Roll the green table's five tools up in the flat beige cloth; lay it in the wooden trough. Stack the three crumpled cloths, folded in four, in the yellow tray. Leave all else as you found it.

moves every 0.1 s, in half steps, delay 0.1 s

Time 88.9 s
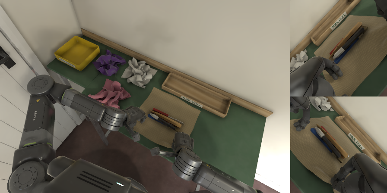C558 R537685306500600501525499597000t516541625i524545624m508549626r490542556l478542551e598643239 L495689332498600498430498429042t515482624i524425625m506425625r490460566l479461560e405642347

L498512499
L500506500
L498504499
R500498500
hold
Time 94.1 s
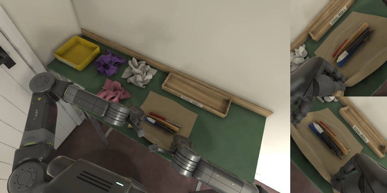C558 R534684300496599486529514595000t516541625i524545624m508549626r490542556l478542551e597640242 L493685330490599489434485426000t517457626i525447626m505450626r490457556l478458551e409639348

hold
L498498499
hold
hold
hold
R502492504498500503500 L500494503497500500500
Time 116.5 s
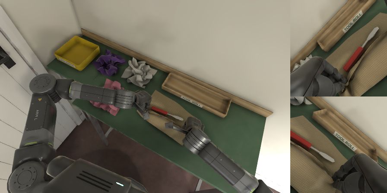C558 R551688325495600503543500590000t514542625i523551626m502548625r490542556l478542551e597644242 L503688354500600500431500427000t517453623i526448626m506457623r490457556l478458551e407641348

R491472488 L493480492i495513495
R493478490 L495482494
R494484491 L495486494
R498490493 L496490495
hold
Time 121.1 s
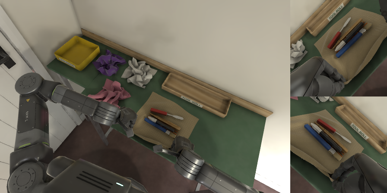C558 R536686301489599491533513593012t515534624i524562626m505560625r490541561l478540556e599642237 L485685327491598484432482429000t517452623i525446627m505459621r490457556l478458551e398637346

Rt499488500i500510499m501511500r500500502l500500502
Rt500496500i500503500m501505500r500500502
Ri500499500r500500502
Rt500501500r500500502l501500501
Rr500500502
Rr500500502l500500501
Rl500499501
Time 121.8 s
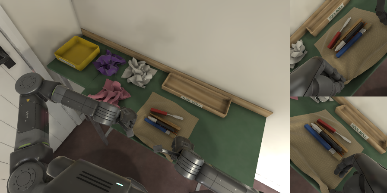C558 R536686301489599491533513593032t515523625i524570625m507571625r490541565l479540559e599642237 L485685327491598484432482429000t517452623i525446627m505459621r490457556l478458551e398637346

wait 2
R500480500e502482501
R500460507
R497452528501500498500
R491456551502500497500
R487472573504500495500
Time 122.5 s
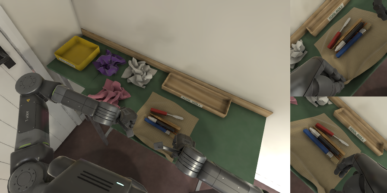C558 R535679304489599491533512594032t515523625i524570625m507571625r490541566l478539559e597637242 L485685327491598484432482429000t517452623i525446627m505459621r490457556l478458551e398637346

R483484588506500492500
R480494595506498492500
R480494595506500492500
R480496595506500492500e455492569
R480502593506500492500e454492563
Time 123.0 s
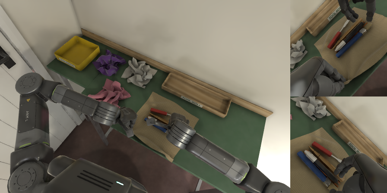C558 R531677325495600494533507594032t515523625i524570625m507571625r490541566l478539559e590636257 L485685327491598484432482429000t517452623i525446627m505459621r490457556l478458551e398637346

R480512585508500493500
R483524572508500496500
R487524556507500498500
R492518537504500498500
R495508516
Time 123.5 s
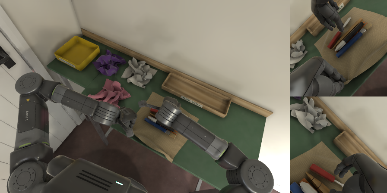C558 R527681346499600499533501594032t515523625i524570625m507571625r490541566l478539559e578637271 L485685327491598483432482429000t517452623i525446627m505459621r490457556l478458551e398637346

R498500503503500500500
hold
hold
hold
hold
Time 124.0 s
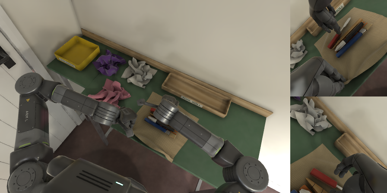C558 R526682348500600500534500594032t515523625i524570625m507571625r490541566l478539559e578638271 L485685327491598483432482429000t517452623i525446627m505459621r490457556l478458551e398637346

hold
R502498497
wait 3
R503500500t500502500
R503506502t501507498i500497499m500497499r500500499
R506512505500498500500t500503500i500498500m500498500r500499500
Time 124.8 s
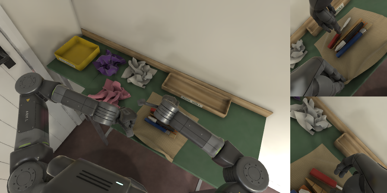C558 R527682348500600500534500594030t515525624i523570625m507570625r490541566l478539559e578638271 L485685327491598483432482429000t517452623i525446627m505459621r490457556l478458551e398637346

R506516505t500505499i500498500m500498500
R506520505500498500500t501509498i500496499m500496499r500500498l501501498
R505522504t500501500i500499500m500499500r500501500l501500500
R503520502t500496501r500500501
R501518498i500502501
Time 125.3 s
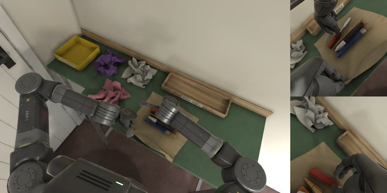C558 R528687350500600500532500595020t516532623i524566625m507567625r490540565l479539559e578641271 L485685327491598483432482429000t517452623i525446627m505459621r490457556l478458551e398637346

R500514497l500500501
R500510497
hold
hold
hold
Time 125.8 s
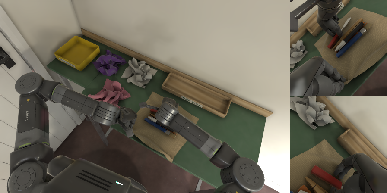C558 R528690350500600500532500595026t515526624i524568625m507568625r490540566l479539560e578643271 L485685327491598483432482429000t517452623i525446627m505459621r490457556l478458551e398637346

Rt500503500i500497500m500498500
Rt500505500i500495500m500496500
Rt500505500i500495500m500496500
Rt500505500i500495500m500496500
Rt500504500i500495500m500496500
Rt500504500i500495500m500495500
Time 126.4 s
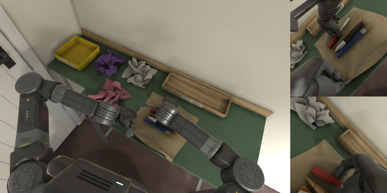C558 R528690350500600500532500595016t515531625i524562626m507563625r490540566l479539560e578643271 L485685327491598483432482429000t517452623i525446627m505459621r490457556l478458551e398637346

Rt500502500i500499500m500499500
Rt500507498i499498499m500499499r500500498l500500499
Rt501512496i499496498m499497498r500500497l500500497
Rt501513496i499494498m499496498l501500497
Ri499492498m499494498r500500497
Rr500500497l501501497
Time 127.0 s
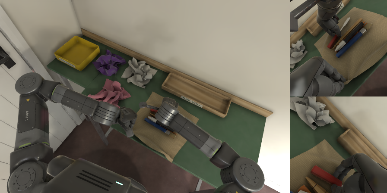C558 R528690350500600500532500595014t515533624i524561626m506563625r490540564l479539557e578643271 L485685327491598483432482429000t517452623i525446627m505459621r490457556l478458551e398637346

hold
Rm500494498r500500497
Rr500500497l500500498
hold
R500494497r500501497l500500498
R501484496500502500500
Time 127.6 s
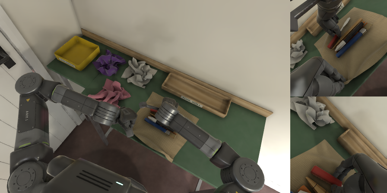C558 R528690350500600500532500595013t515533624i524561626m506562625r490540559l479540553e578643271 L485685327491598483432482429000t517452623i525446627m505459621r490457556l478458551e398637346

R499474492499504502500e499480502
R498466486496508502500r499501499l500501499
R496468479494512501500
R492472471493516502500
R491482466493518502500r500502499l500501499
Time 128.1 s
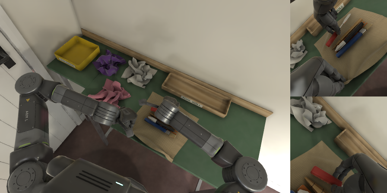C558 R527684348499600498537502593013t515533624i524561626m506562625r490541557l479541552e578639271 L485685327491598484432482429000t517452623i525446627m505459621r490457556l478458551e398636346

R492490464493518502500
R494496468495516504500
R495500476496512502500
R498500486
R500500493499502502500
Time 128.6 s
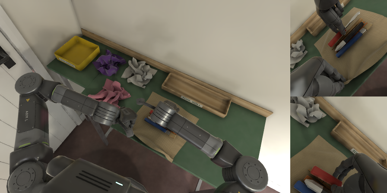C558 R525683340496600493550508586013t515533624i524561626m506562625r490543556l478542551e577638272 L485685327491598483432482429000t517452623i525446627m505459621r490457556l478458551e398636346

hold
hold
hold
R500500497500502500500
R498502496500504500500
R498504496500504500500
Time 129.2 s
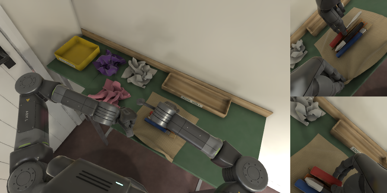C558 R525683339495600492551509585013t515533624i524561626m506562625r490543556l478542551e577638272 L485685327491598483432482429000t517452623i525446627m505459621r490457556l478458551e398636346

R498504496501506498500
R499504494
R499502494500504500500
hold
hold
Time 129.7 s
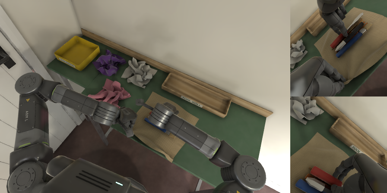C558 R525684339496600493554508584013t515533624i524561626m506562625r490543556l478542551e577639272 L485685327491598483432482429000t517452623i525446627m505459621r490457556l478458551e398636346

hold
Rt500506499i499496499m500497499
Rt500501500i500500501m500499500
Rt500499500i500501500m500501500
Rt500499500i500502500m500502500
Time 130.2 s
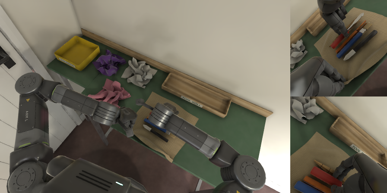C558 R525685339495600493555509583015t515531625i524562627m506562626r490543556l478542551e577639272 L485685327491598483432482429000t517452623i525446627m505459621r490457556l478458551e398636346

Rt500498499i500502499m500503499
Rt500498500i500503500m500503500
Ri500504500r500499501l500499501
Rm500501500r500497503
Rt500499500i500501499r500498506l501498505
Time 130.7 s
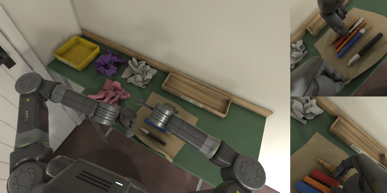C558 R525684339495600493555509583022t515529625i524565626m506566625r490542556l478541551e577639272 L485685327491598483432482429000t517452623i525446627m505459621r490457556l478458551e398636346

Rl501499504
Rr500500503l500500504
Rr500500502l500499504
Rr500500502l500499504
Rt500499500i500501500m500501500r500500502l501499503
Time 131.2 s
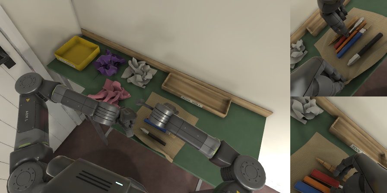C558 R525684339495600493555509583022t515528625i524566625m506566625r490540562l478540557e577639272 L485685327491598483432482429000t517452623i525446627m505459621r490457556l478458551e398636346

R501488496t500495500i500505500m500505500r500500502
R503472492500498500500r500500502
R509462474500494500500i500503500r500500502
R518466451500488500500e535482464
R526478427499486502500e550488445
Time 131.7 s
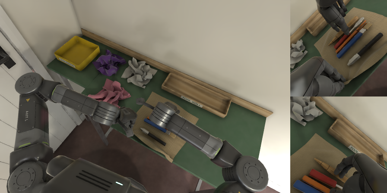C558 R526679336495600492552509585032t514523625i524570625m506570625r490540566l479539560e580636269 L485685327491598483432482429000t517452623i525446627m505459621r490457556l478458551e398637346

R528490413500484503500e555498431
R529496409499482502500
R528498408499482502500
R521506413499484502500
R511516423499488502500
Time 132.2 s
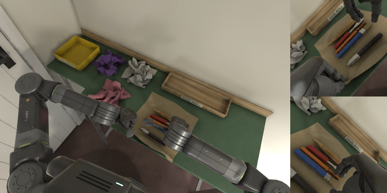C558 R533678314495600492539509592032t514523625i524570625m506571625r490540566l479539560e593637250 L485685327491598483432482429000t517452623i525446627m505459621r490457556l478458551e398637346

R502522441499490502500
R497518458
R497512478
R499504489
hold
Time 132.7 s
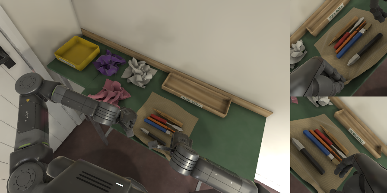C558 R534682303495600492534510594032t514523625i524570625m506571625r490540566l479539560e596640244 L485685327491598483432482429000t517452623i525446627m505459621r490457556l478458551e398637346

hold
R498498499500498500500
hold
hold
hold
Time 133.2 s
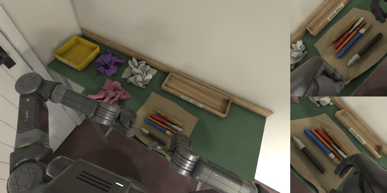C558 R534682303495599491533510594032t514523625i524570625m506571625r490540566l479539560e597640243 L485685327491598484432482429000t517452623i525446627m505459621r490457556l478458551e398637346

hold
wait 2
R502494517501504498500t501502500
R502488537502508497500t501507499i500498500m500498500r500500499
R504484561505512496500t500502500r499500500e479486544
R506482578506514495500t500504499i500499500m500499500r500500499e476484552
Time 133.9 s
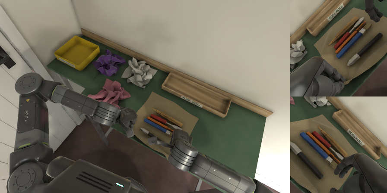C558 R534681308496600492536509593028t515527624i524569625m506570625r490540566l479539560e595639246 L485685327491598484432482429000t517452623i525446627m505459621r490457556l478458551e398637346

R508488589506516495500t500498500m500499500r500500501e469490557
R508494589506516495500e467498556
R507502586507516498500e470502550
R508510584507516498500e467506550
R507516576505512496500
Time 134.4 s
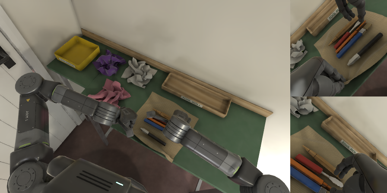C558 R536680333499600498550503586028t515526624i524569625m506568625r490540566l479539560e587637262 L485685327491598484432482429000t517452623i525446627m505459621r490457556l478458551e398637346

R505522559505510496500
R504526534
R502526514
R500516503
hold
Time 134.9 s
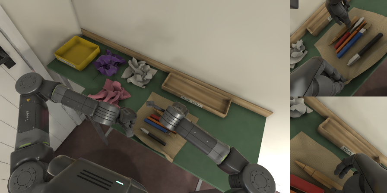C558 R537686342500600500554500584028t515526624i524569625m506568625r490540566l479539560e583641267 L485685327491598484432482429000t517452623i525446627m505459621r490457556l478458551e398637346

hold
hold
hold
hold
hold
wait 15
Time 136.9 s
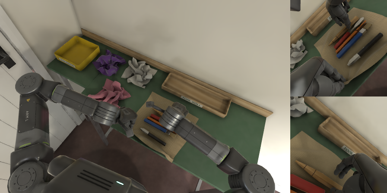C558 R537686342500600500554500584028t515526624i524569625m506568625r490540566l479539560e583641267 L485685327491598483432482429000t517452623i525446627m505459621r490457556l478458551e398637346

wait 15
R501502498
R501506498
R500512497
R500514497
R500512497
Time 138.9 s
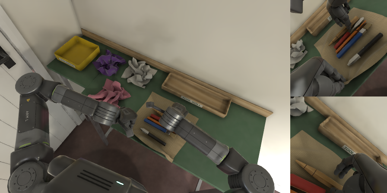C558 R537688342500600500554500584028t515526624i524569625m506568625r490540566l479539560e583642266 L485685327491598483432482429000t517452623i525446627m505459621r490457556l478458551e398637346

R500508497
hold
hold
hold
Rt500502500i500498500m500498500
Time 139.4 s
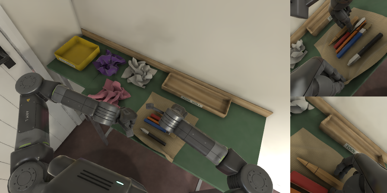C558 R537690342500600500554500584028t515526624i524569625m506568625r490540566l479539560e583643266 L485685327491598483432482429000t517452623i525446627m505459621r490457556l478458551e398637346

Rt500504500i500496500m500496500
Ri500496500m500496500
Rt500504500i500496500m500496500
Rt500504500i500496500m500496500
Ri500496500m500495500
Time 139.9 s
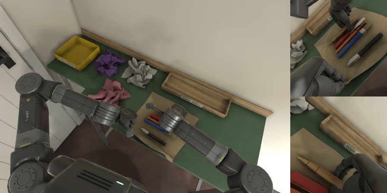C558 R537690342500600500554500584020t515529624i524565625m506564625r490540566l479539560e583643266 L485685327491598483432482429000t517452623i525446627m505459621r490457556l478458551e398637346

Rt500499500i500498500m500501500
Rt500504499m500499499r500500499
Rt501509497i499497499m500497498r500500497l500500498
Rt501513496i499496498m500495498
Rt501511497r500500497l501500497
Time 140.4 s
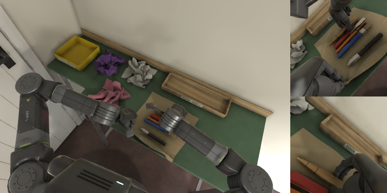C558 R537690342500600500554500584017t515531624i523563626m506563625r490540565l479539559e583643266 L485685327491598483432482429000t517452623i525446627m505459621r490457556l478458551e398637346

Ri499494498m500494498r500500497l501501497
Rr500500497
Rr500500497l500500498
Rr500500497l500500498
hold
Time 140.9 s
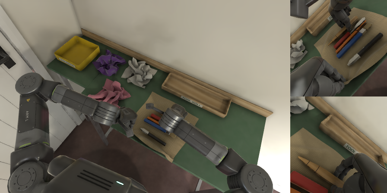C558 R537690342500600500554500584016t515531624i523562625m507563625r490540560l479540554e583643266 L485685327491598483432482429000t517452623i525446627m505459621r490457556l478458551e398637346

R500492497i500495499r500501497l500501498
R498484496499500502500
R495476494495500504500
R490472490492500504500m499495498r500501499l500501498
R484472485490498507500
R477478480488498509500e496484505
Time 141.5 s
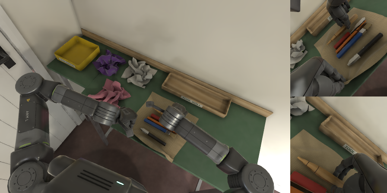C558 R536686340498600496554504584016t515531624i524562625m506563625r490541557l478541552e582641267 L485685327491598484432482429000t517452623i525446627m505459621r490457556l478458551e398637346

R475488476486498509500r499501499
R476498479487498507500
R481504483491498506500
R487506487495500504500
R492502491
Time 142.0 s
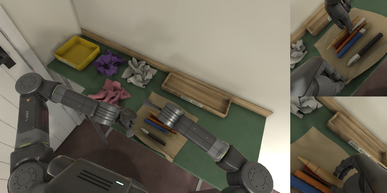C558 R530685335492599486552516584016t515531624i524562625m506563625r490542556l478541551e581640269 L485685327491598483432482429000t517452623i525446627m505459621r490457556l478458551e398637346

R496500495499500502500
hold
hold
hold
R500500497
hold
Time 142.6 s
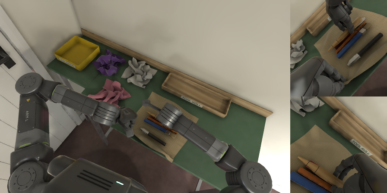C558 R529685335491598485552517584016t515531624i524562625m506563625r490542556l478541551e581640269 L485685327491598483432482429000t517452623i525446627m505459621r490457556l478458551e398637346

R500504497500498500500
R500504497
R500504497
hold
R500500497
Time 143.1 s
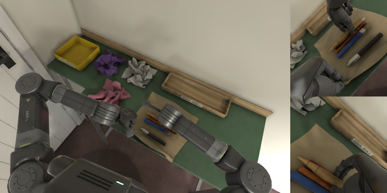C558 R529686335491598485551518584016t515531624i524562625m506563625r490542556l478541551e581641269 L485685327491598483432482429000t517452623i525446627m505459621r490457556l478458551e398637346

hold
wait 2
Rt500505499i499497499m500497499
Rt500499500i500499500m500499500
Ri500501500m500501500
Rt500499500i500502500m500502500
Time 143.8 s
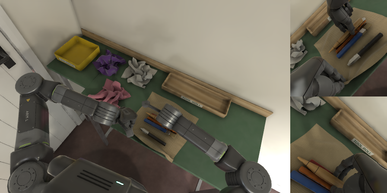C558 R529687335491598485551518584019t515529624i524562625m506563625r490542556l478541551e581641269 L485685327491598483432482429000t517452623i525446627m505459621r490457556l478458551e398637346

Rt500499500i500503500m500503500
Ri500503500
hold
Ri500502500
hold
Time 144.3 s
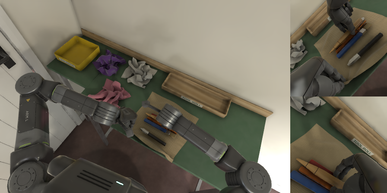C558 R529687335491598485551518584022t515528624i524565625m506566625r490542556l478541551e581641269 L485685327491598483432482429000t517452623i525446627m505459621r490457556l478458551e398637346

Ri500502501
hold
hold
R502482497500498500500i501501500
R503468492
